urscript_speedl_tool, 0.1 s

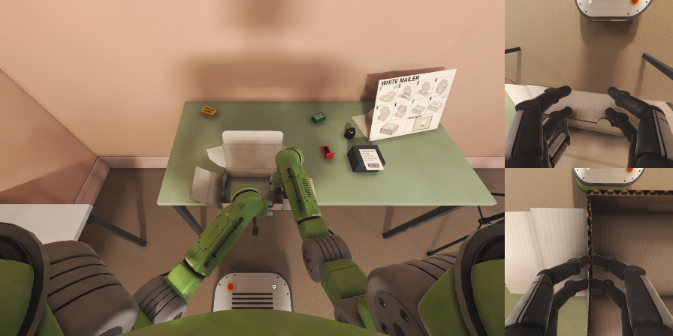R 122 791 395, 0 100 6, -100 0 -3, 0, tips 18 -5 144, 18 10 143, -18 7 138, -18 -6 138. L 26 751 281, 17 96 24, -99 17 1, 53, tips 19 35 146, 18 -34 147, -18 -34 147, -18 34 147. Base. Head 0 57. Camera 817, 0 84 54, 100 0 0

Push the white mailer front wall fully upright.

speedl(in_tool([0.000, 0.000, 0.000, 0.00, 0.00, 0.00]), a=5) # right
rq_move(255) # right
set_thumb([0.000, 0.035, -0.013]) # right
set_index([0.000, -0.012, -0.005]) # right
set_middle([0.000, 0.000, 0.000]) # right
set_ring([0.000, 0.000, 0.000]) # right
speedl(in_tool([0.000, 0.000, 0.000, 0.00, 0.00, 0.00]), a=5) # left
rq_move(147) # left
set_thumb([0.000, 0.000, 0.000]) # left
set_index([0.000, 0.000, 0.000]) # left
set_middle([0.000, -0.011, -0.003]) # left
set_ring([0.000, 0.000, 0.000]) # left
set_base([0.000, 0.000, 0.00])
set_head([0.00, 0.00])
